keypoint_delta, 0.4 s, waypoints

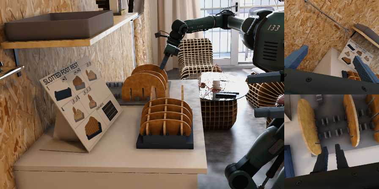R 80 383 1654, -43 90 5, 12 1 99, 18. L 245 248 738, -98 7 17, 13 -35 93, 110. Base. Camera 546, -2 30 95, 100 5 0

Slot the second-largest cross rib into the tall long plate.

R475506654497499503498498502 L500500500 B500500500
